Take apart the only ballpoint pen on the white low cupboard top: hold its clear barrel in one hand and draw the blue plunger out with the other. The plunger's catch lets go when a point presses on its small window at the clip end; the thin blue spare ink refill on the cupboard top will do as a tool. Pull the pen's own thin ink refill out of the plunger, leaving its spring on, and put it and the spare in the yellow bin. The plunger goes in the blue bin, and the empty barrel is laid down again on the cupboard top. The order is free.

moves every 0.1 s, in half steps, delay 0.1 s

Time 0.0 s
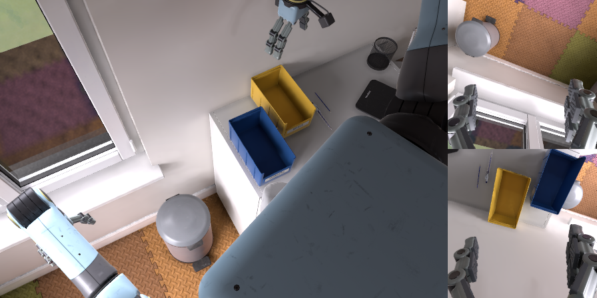C562 R535690431500600500432500426104e584579398 L398740315500600500432500427104e456693261

hold
R505498505502498500500
R514498515504494501500
R530498532507486503500
R548498551511478502500 L502498500
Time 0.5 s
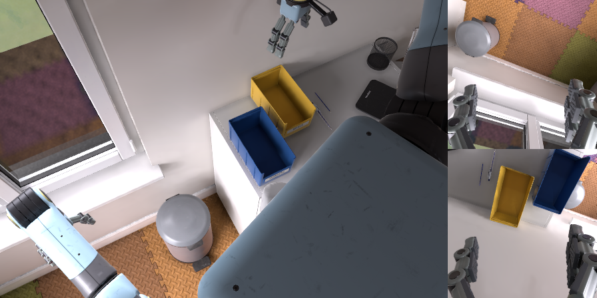C562 R537689434499600502435501424104e586580398 L398740315500600500432500427104e456693261

R568502565512472499500
R583508569514468499500
R593520567514466497500
R600532562511466495500
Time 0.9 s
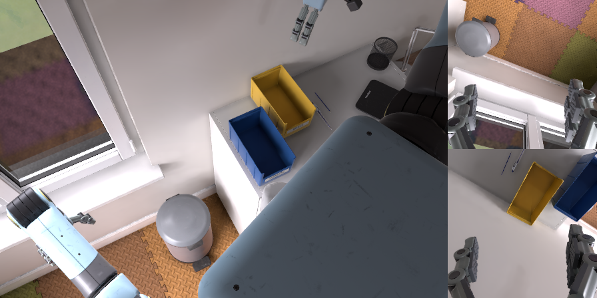C562 R552690448497599511453508412104e603592396 L398740315500600500432500427104e456693261

R602546551508466492500
R598558542506466490500e563634469
R589574531502464491500e542622468
R583588522500464492500e521616473
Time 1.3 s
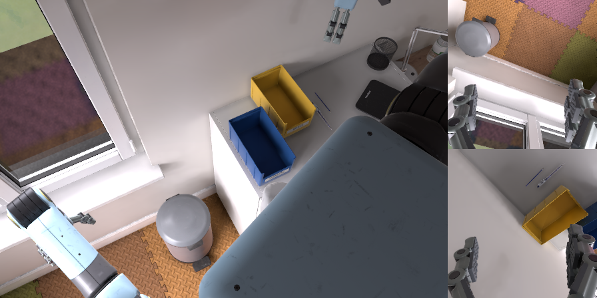C562 R573701459497599515478514403104e620617391 L399740315500600500432500427104e456693261

R571598515498462492500
R554608504494460493500
R536616494492456492500
R518620488490454492500
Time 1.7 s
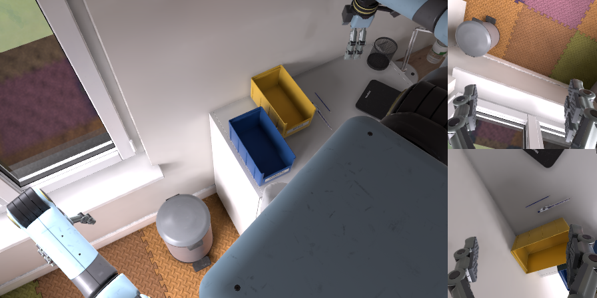C562 R587723462498599511508511401104e621644385 L399740315500600500432500427104e456693261

R502610483488454494500
R492594481489458496500
R488570482491468496500
R489546488495478497500
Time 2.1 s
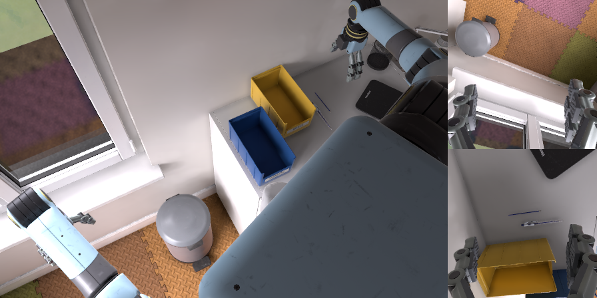C562 R587745459499600502540502408104e607665383 L399740315500600500432500427104e456693261

R494524493498488498500
hold
hold
hold
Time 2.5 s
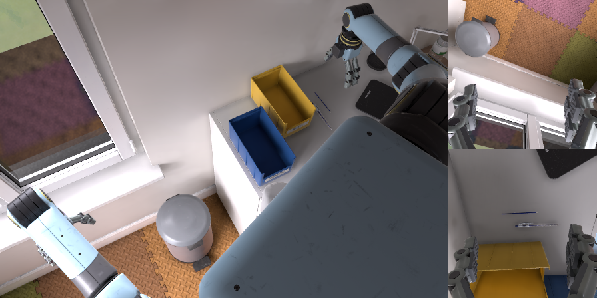C562 R586750457500600500547500411104e601669383 L399740315500600500432500427104e456693261

hold
hold
R502498500
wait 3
R500504500 L500504498
R500516500e498516500 L500516498e500516500
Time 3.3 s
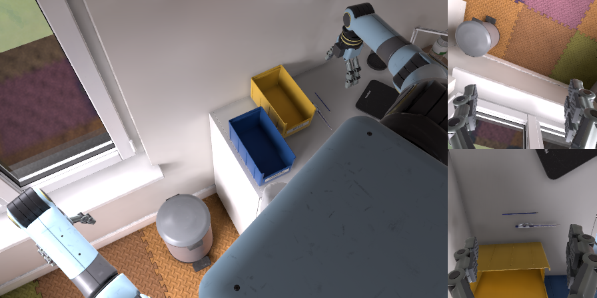C562 R586750458500600500546500411104e602669383 L399740315500600500432500427104e456693261

R500532500e500534500 L500534500e500534500
R500546500e498546500 L502546500e502544500
R500550500e494546501 L500550500e502544500
R500548500e494544501 L500548500e500542500
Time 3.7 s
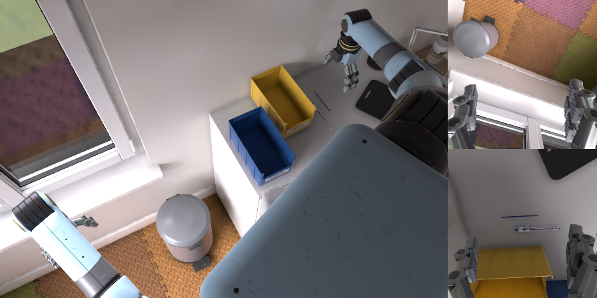C562 R586757458500600500546500411104e601675383 L399747315500600500432500427104e456699261

R500540500e500542500 L500540500e500542500
R502538498e502542500 L500538500e500542500
R502538498e502540500 L500538500e500542500
R500538500e502540500 L500538500e500542500
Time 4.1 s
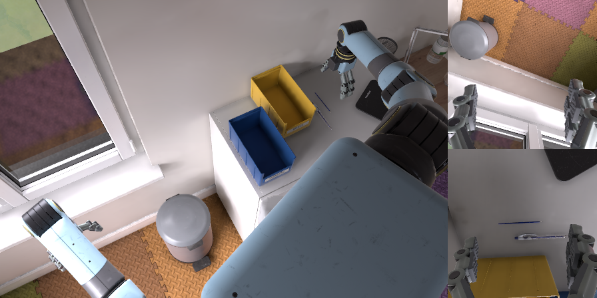C562 R586766458500600500546500411104e600684383 L399756315500600500432500427104e456709261

R500528500e508536500 L500530498e498542500
R500514500e510522500 Le498528500
hold
L500498500
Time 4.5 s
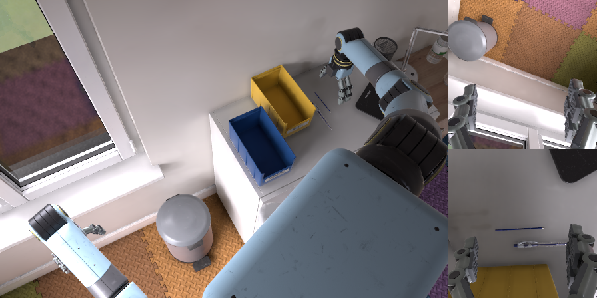C562 R586773458500600500546500411104e602691383 L399763315500600500432500427104e456717261

L500502500
hold
hold
R498506498
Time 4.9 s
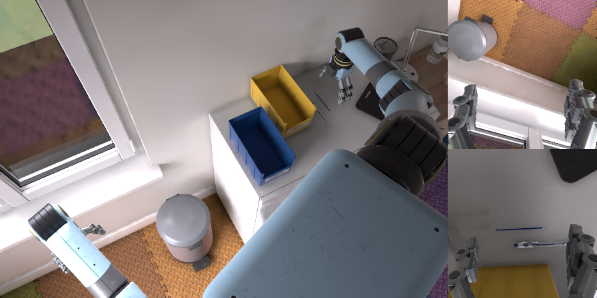C562 R586773458500600500546500411104e602691383 L398762315500600500432500427104e456716261

R495516497
R489532496
R485546495
R482554494
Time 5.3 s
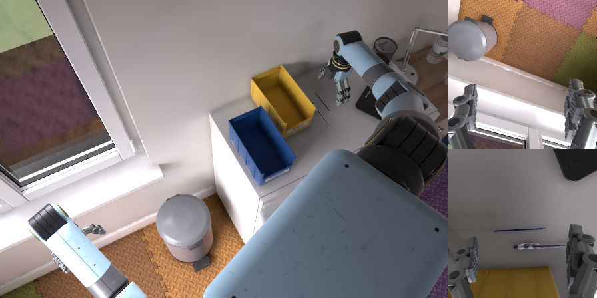C562 R585776457500600500546500411104e599693383 L399763315500600500432500427104e456717261

R485554495500498498500
R487544497
R489528498
R496512499
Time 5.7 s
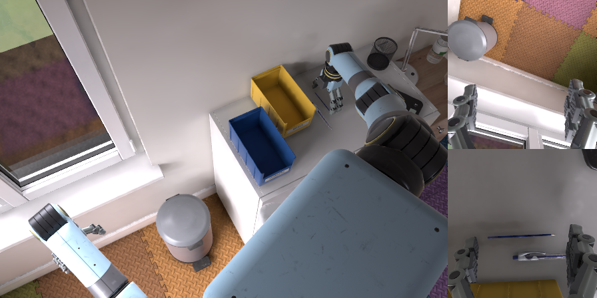C562 R582788457500600499547499412104e588696385 L398763315500600500432500427104e456717261

hold
hold
R500500500
R500504500
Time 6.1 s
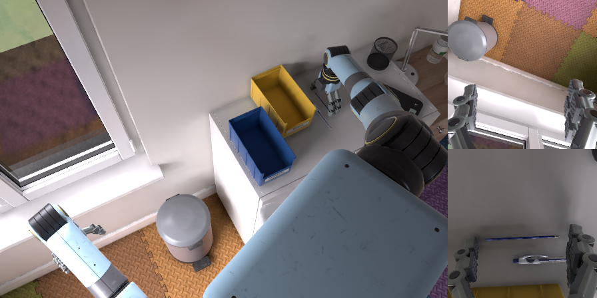C562 R581789457500600500547500412104e586697385 L399763315500600500432500427104e456717261

R500506498
R500508498
R500508498
R500500500
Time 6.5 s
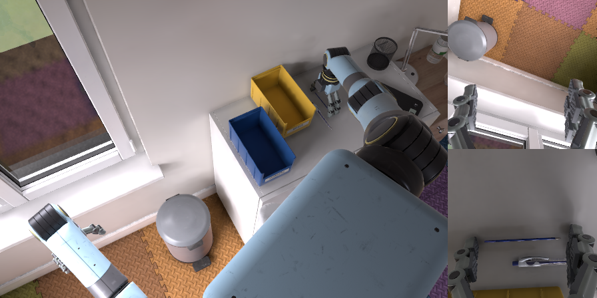C562 R581791457500600500547500412104e584696386 L398763315500600500432500427104e456717261

hold
hold
hold
hold
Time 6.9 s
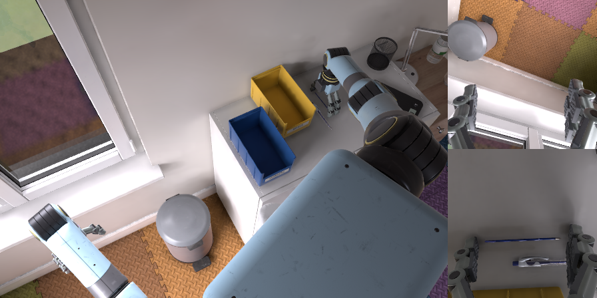C562 R581791456500600500547500412104e584696386 L398763315500600500432500427104e456717261

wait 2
R502500500
R504500501500500500486
hold
R504500501
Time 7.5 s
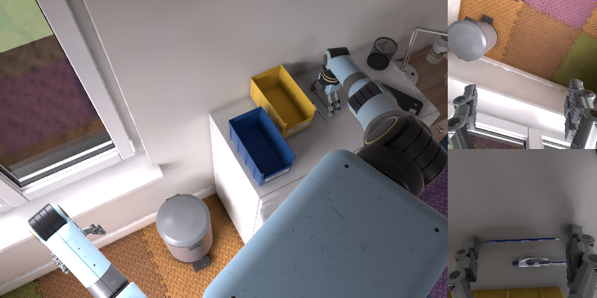C562 R581791457500600500547500412103e584696386 L398763315500600500432500427104e456717261

hold
R506504492498502498486
hold
hold
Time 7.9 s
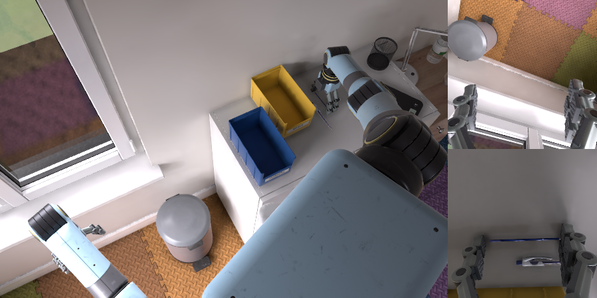C562 R581790458499600501547502412087e584696386 L398763315500600500432500427104e456717261

R506506490
R506504492498500498490
R511504485498500498490
R515504476498500498490
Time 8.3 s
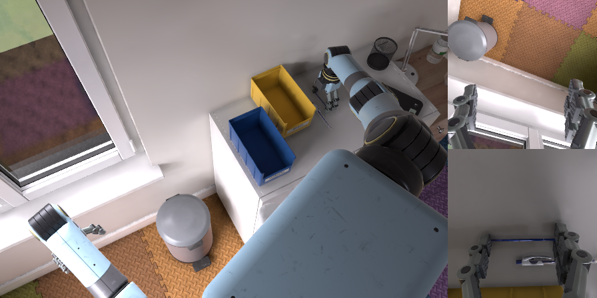C562 R581789458499600501547502412075e586696386 L398763315500600500432500427104e456717261

R520504469498502498490
R523504464498500498474
R500500500500500500500
hold
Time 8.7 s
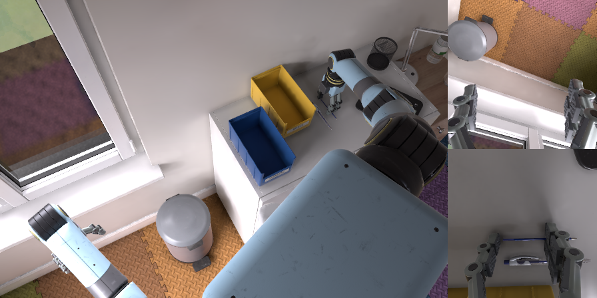C562 R584789453499600502547502412055e595698380 L398763315500600500432500427104e456717261

hold
hold
hold
hold
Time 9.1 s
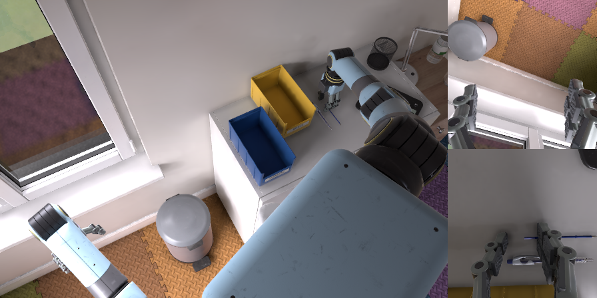C562 R583789455499600502547502412040e592698382 L398763315500600500432500427104e456717261

R505502493
R510502481
R518502469
R521502465
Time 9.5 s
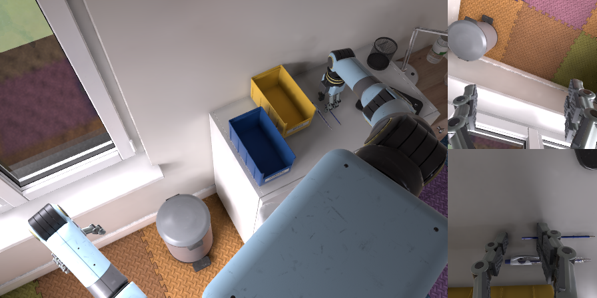C562 R583789453499600502547502412040e595698381 L398763315500600500432500427104e456717261

R521502465
R521502465
R521502465
R520502463
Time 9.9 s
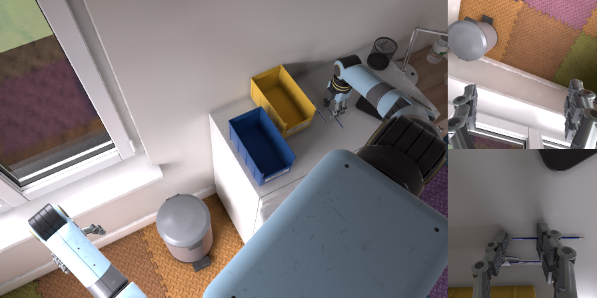C562 R587789446499600502547502412040e605697375 L398763315500600500432500427104e456717261

R522502462
R522502462
R520502463498500498500
R521502465
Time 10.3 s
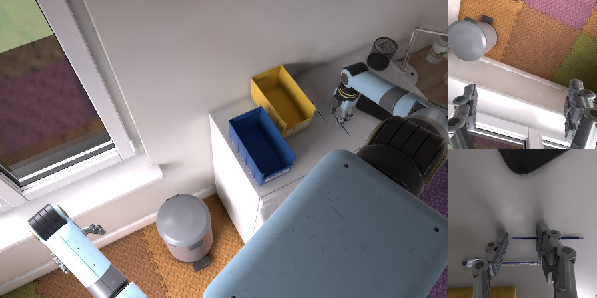C562 R592789438499600502547502412040e615694371 L398763315500600500432500427104e456717261

R521500465
R520500463
R519500465
R521500465
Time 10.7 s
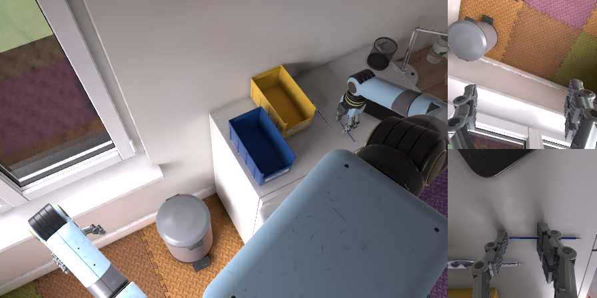C562 R596789431500600501547501412040e622689368 L399763315500600500432500427104e456717261

R519500465
R517500467498498498500
R515500474
R512502479
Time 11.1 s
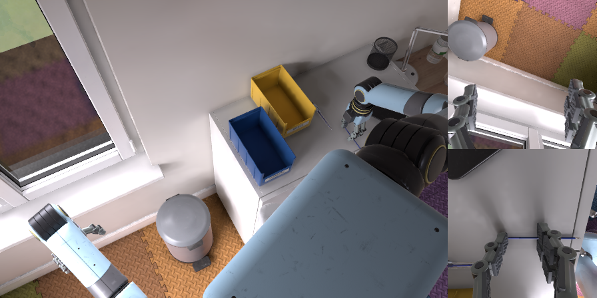C562 R599789423500600501547501412040e628684366 L399763315500600500432500427104e456717261

R511502483
R511500483
R509500484500500500500
R509500484
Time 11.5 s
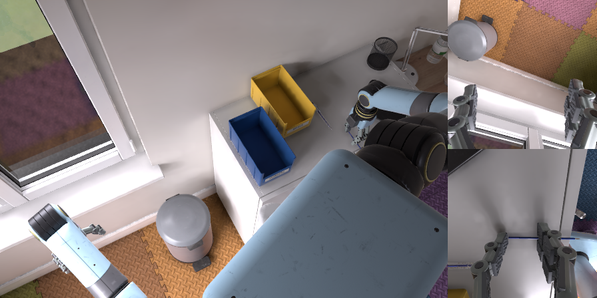C562 R602789420500600500548500412040e631681365 L398763315500600500432500427104e456717261

R506500490
hold
hold
R502500498
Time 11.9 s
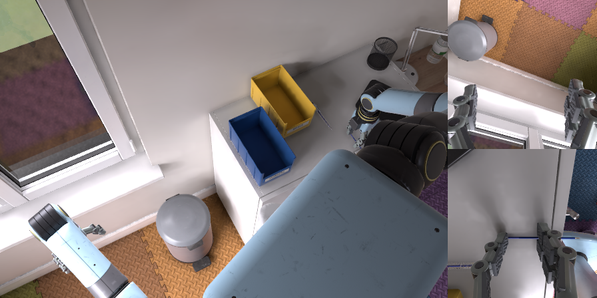C562 R603789417500600500547501412040e632679365 L399763315500600500432500427104e456717261

R503502495
R503502493
R503500493
hold
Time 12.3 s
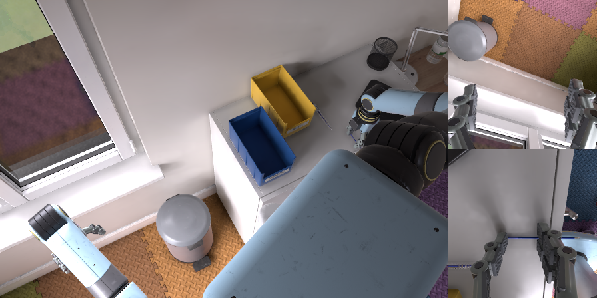C562 R603789417500600501548501412040e632678365 L398763315500600500432500427104e456717261

hold
hold
R500494500e498498498 L500492500e500494500
R500480500e500482498 L500478500e500478500
R500462500e500466500 L500462500e500464500
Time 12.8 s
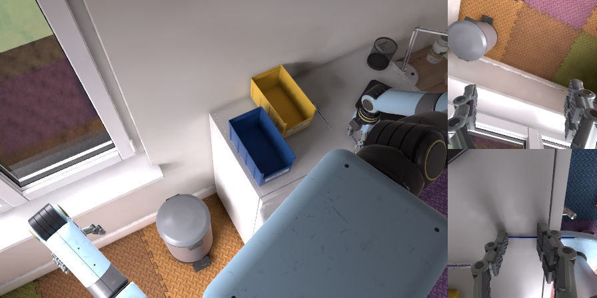C562 R603789416500600500547500412040e632678365 L399762315500600500432500427104e456716261

R500452500e502454502 L500454500e500456500
R500454500e500454500 L500454498e500456500
R500462500e499466496 L500462498e500458500
R502478498e497482495 L500478500e502472500
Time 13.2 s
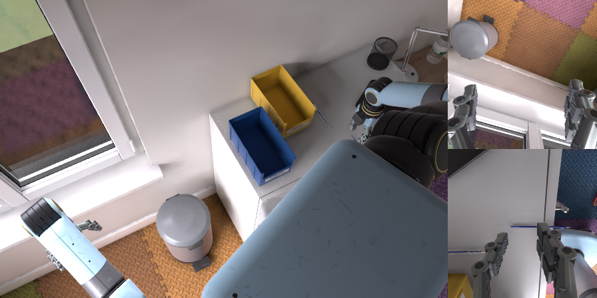C562 R603780417500600500548500412040e633668365 L398753315500600500432500427104e456707261

hold
hold
hold
hold
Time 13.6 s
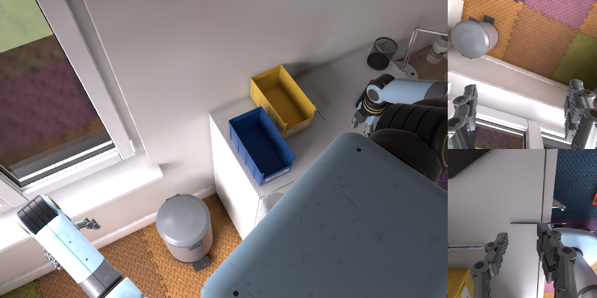C562 R603777416500600500547500412040e632666364 L398750315500600500432500427104e456704261

R500498500
R504500499502506500476
R511504495503516497500
R521506491507532496500
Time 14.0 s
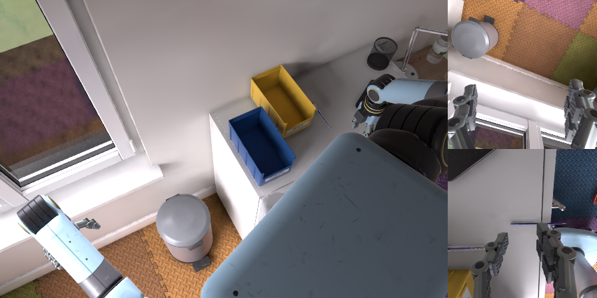C562 R604777416500600501545501410036e633666365 L398750315500600500432500427104e456704261

R528510488511548495500
R532510487514556497500
R528510488516558500500
R523506491517560504500
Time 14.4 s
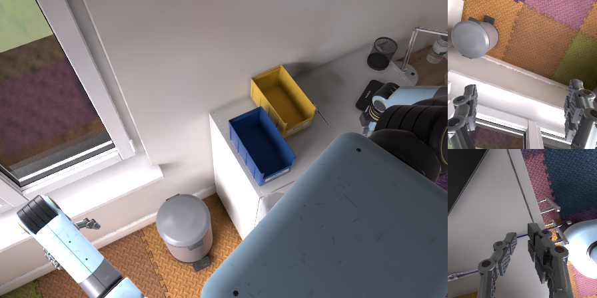C562 R610780414504600508510508401016e635665362 L398750315500600500432500427104e456704261

R519504492518560506500
R516502490519560510500
R515504486518560514500
R510504481514558517500
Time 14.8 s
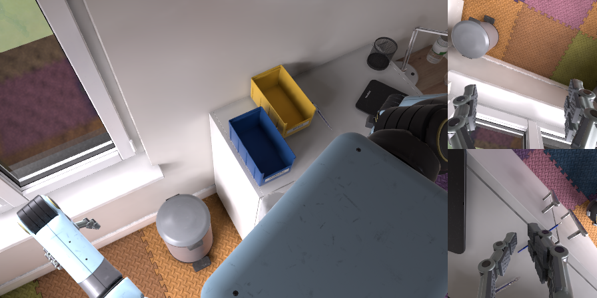C562 R614781412504598519465520408016e638662360 L398750315500600500432500427104e456704261

R505504478511556522500
R499502478510556526500
R489502478511554530500
R481506480509550533500
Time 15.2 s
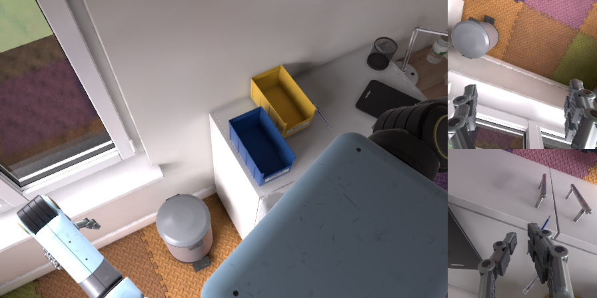C562 R614782407496596527428516433016e640660356 L398750315500600500432500427104e456704261

R478510482506544534500
R483518487504532526500
R490526494501516514500
R495522497
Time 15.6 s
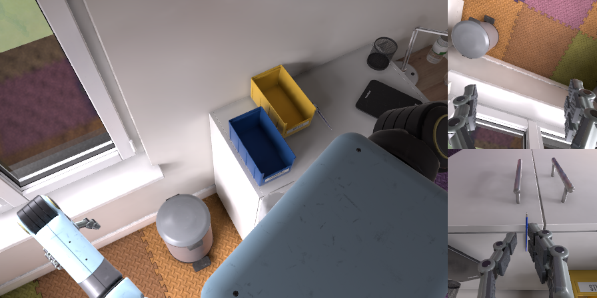C562 R610785404485593534410501456016e642663350 L398750315500600500432500427104e456704261

hold
hold
R500500500500500500500
hold
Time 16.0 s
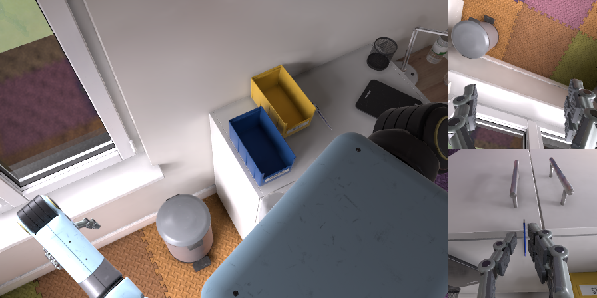C562 R610787404484593534410500457016e641667347 L398750315500600500432500427104e456704261

hold
R500500498
R499502496
R500504492
R500506492
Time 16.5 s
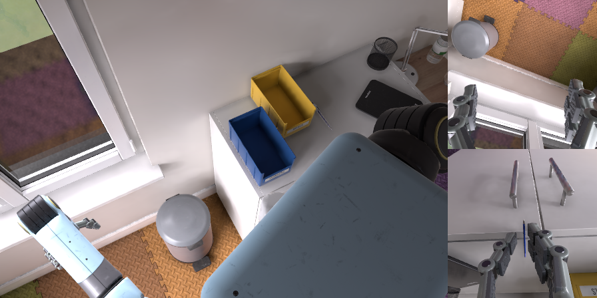C562 R610787404484593534410500457016e641667347 L398750315500600500432500427104e456704261

R499506494500500500496
R499504496
R500504498
R500504498
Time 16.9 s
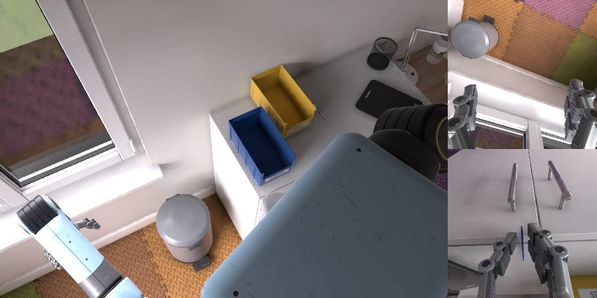C562 R610789402484593534410500457016e640668345 L398750315500600500432500427104e456704261

R500504500
R502506500
hold
R500504500
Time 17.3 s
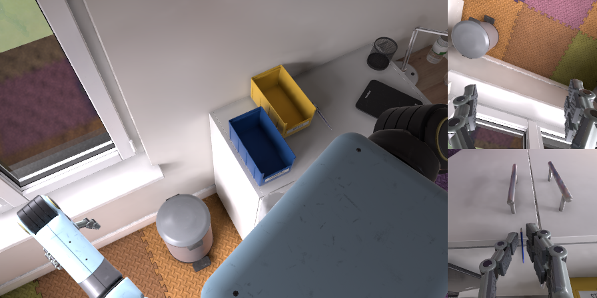C562 R610790402484593534410500457012e640670344 L398750315500600500432500427104e456704261

hold
hold
R500500498
hold
R500500500
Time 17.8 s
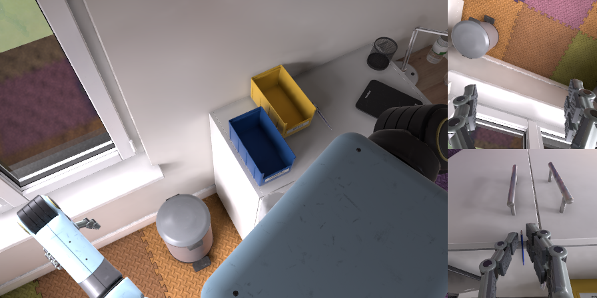C562 R610791402484593534410500457012e639671344 L398750315500600500432500427104e456704261

hold
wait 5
R500500500500500500496
hold
hold
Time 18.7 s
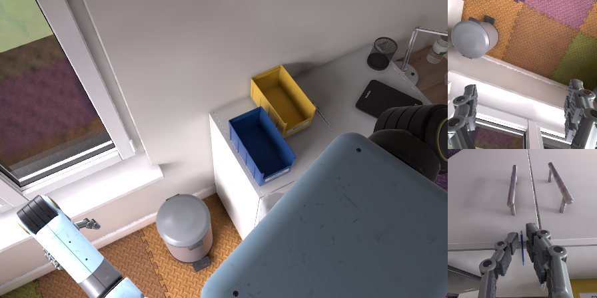C562 R610791402484593534410500457012e639671344 L398750315500600500432500427104e456704261

hold
R500498500500500500494
hold
hold
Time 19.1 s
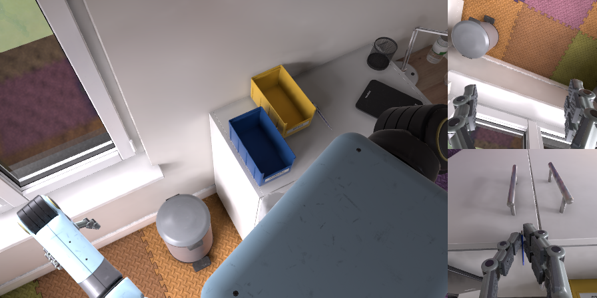C562 R610791402484593534410500457003e639671344 L398750315500600500432500427104e456704261

hold
hold
hold
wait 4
R500486500
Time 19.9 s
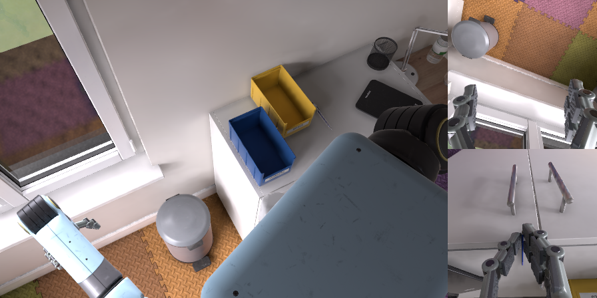C562 R610790402484593534410500457002e639671344 L398750315500600500432500427104e456704261

R501470504
R497450513
R489436523502498500500
R483434535505490497500
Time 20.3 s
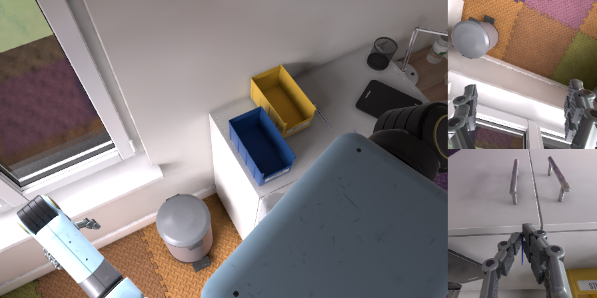C562 R609783404484593534410500457002e642663349 L398750315500600500432500427104e456704261

R481440543510478492500
R481462545517464486500
R483484543522454481500
R487492542526450478500
